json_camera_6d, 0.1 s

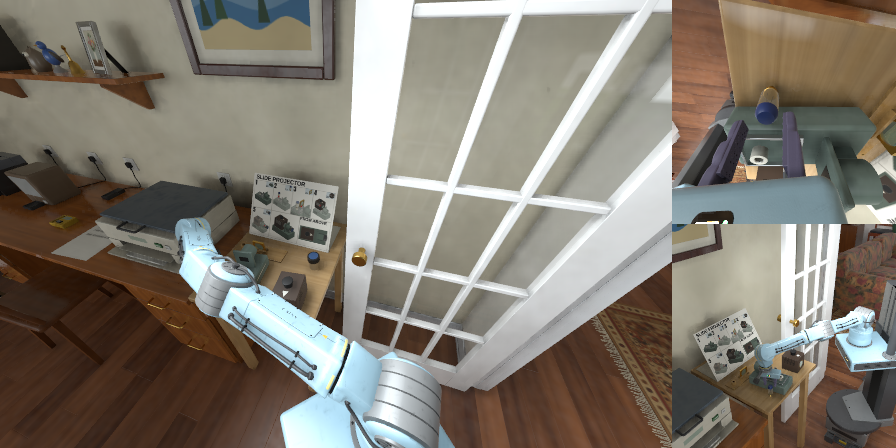R -450 174 831, 1 78 63, -7 -63 78, 42. Head -25 39. Camera 752, 0 -77 -63
{"arm": {"position": [-0.450, 0.174, 0.831], "rotation": [-0.998, 0.051, -0.049, -0.070, -0.628, 0.775], "gripper": 0.042}, "head": [-0.444, 0.686]}

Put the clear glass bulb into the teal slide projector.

{"arm": {"position": [-0.448, 0.190, 0.841], "rotation": [-0.998, 0.051, -0.048, -0.069, -0.628, 0.775], "gripper": 0.040}, "head": [-0.445, 0.686]}
